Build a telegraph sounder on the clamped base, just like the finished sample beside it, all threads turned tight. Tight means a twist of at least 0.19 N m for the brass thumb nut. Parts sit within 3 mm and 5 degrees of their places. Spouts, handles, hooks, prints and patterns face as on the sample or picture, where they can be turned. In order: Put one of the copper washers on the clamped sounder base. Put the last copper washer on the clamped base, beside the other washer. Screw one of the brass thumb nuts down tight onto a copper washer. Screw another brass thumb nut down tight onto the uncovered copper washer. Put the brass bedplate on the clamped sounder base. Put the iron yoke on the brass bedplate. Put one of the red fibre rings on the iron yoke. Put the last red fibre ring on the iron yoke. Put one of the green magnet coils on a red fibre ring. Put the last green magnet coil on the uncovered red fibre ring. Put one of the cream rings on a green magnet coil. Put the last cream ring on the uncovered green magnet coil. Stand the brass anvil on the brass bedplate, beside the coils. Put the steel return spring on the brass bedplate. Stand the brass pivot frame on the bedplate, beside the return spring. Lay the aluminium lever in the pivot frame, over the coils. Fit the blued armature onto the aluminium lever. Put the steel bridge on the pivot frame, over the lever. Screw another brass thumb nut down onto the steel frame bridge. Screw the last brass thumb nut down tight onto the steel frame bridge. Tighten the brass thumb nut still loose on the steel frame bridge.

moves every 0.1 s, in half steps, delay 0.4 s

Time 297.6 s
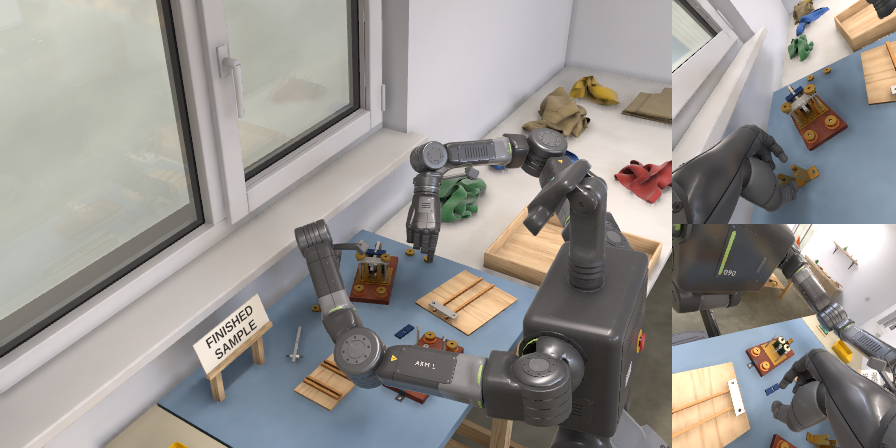C533 R546749605499600496475496403009t515530624i515565626m507543574r490540566l479539559e621713649 L488770601500600500484500401017t515476624i515431625m506456574r490460566l478461560e505743508

R509488558502536499500e542498501
R509488555502536499500
R507490547503530498500
R505492536503524498500
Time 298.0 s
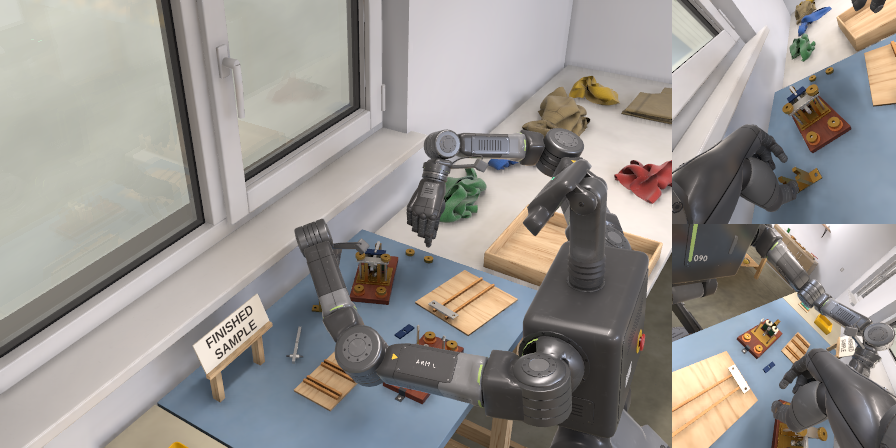C533 R547747616499600498453498412009t515530624i515565626m507543574r490540566l479539559e631713650 L488770602500600500484500401017t515476624i515431625m506456574r490460566l478461560e505743508

R504492523502516499500
R503494512500510500500
R502496503
hold
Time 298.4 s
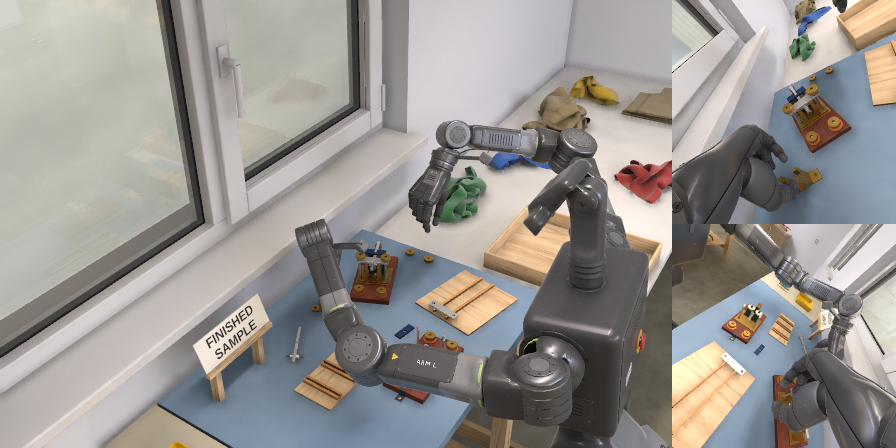C533 R549746626500600500434500425009t515530624i515565626m507543574r490540566l479539559e637714651 L488770602500600500484500401017t515476624i515431625m506456574r490460566l478461560e505743508

R501498497
hold
hold
hold
